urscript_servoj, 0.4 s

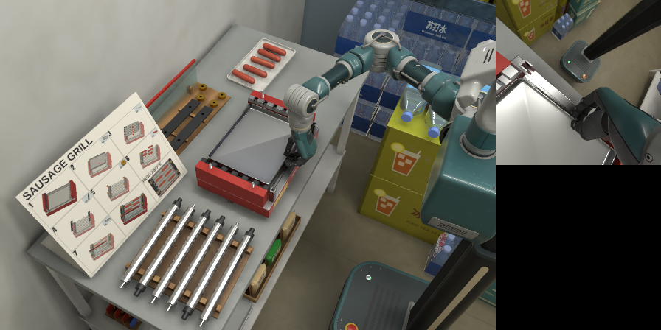R joints 82 38 -86 107 -89 88 68, 485 -58 88, 52 10 -85, -86 4 -52, 1, tips 16 39 124, 23 54 125, 5 55 125, -12 50 121, -28 53 109. Torso joints 622. Base. Camera 230 809 1196, 25 -56 -79, -91 -42 1
servoj([1.4326, 0.6581, -1.4927, 1.8741, -1.5483, 1.5370, 1.1822])
rq_move(253)
set_thumb([0.016, 0.039, 0.124])
set_index([0.023, 0.054, 0.125])
set_middle([0.005, 0.055, 0.125])
set_ring([-0.012, 0.050, 0.121])
set_little([-0.028, 0.053, 0.109])
set_torso([0.622])
set_base([0.000, 0.000, 0.0000])

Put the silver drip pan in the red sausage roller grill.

servoj([1.4322, 0.5772, -1.5139, 1.7521, -1.4882, 1.6140, 1.1713])
rq_move(255)
set_thumb([0.016, 0.066, 0.111])
set_index([0.020, 0.040, 0.118])
set_middle([0.004, 0.049, 0.122])
set_ring([-0.012, 0.048, 0.120])
set_base([0.000, 0.000, 0.0001])
